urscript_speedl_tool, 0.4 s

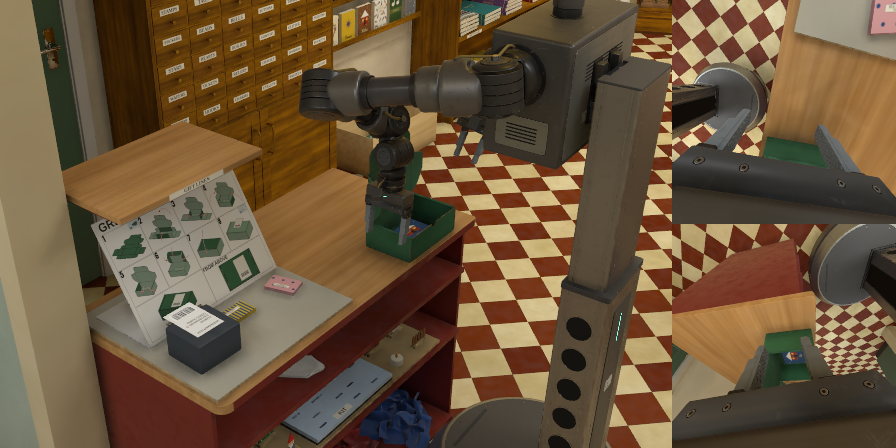R 360 1050 2222, -35 90 -25, 79 13 -60, 46. L 119 1090 1864, -7 99 -9, -78 0 62, 90. Base. Camera 1213, 0 50 87, 100 0 0

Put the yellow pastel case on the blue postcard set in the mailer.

speedl(in_tool([0.000, 0.000, 0.000, 0.00, 0.00, 0.00]), a=5) # right
rq_move(147) # right
speedl(in_tool([0.215, 0.096, 0.048, -0.02, 0.00, 0.00]), a=5) # left
rq_move(47) # left
set_base([0.000, 0.000, 0.000])
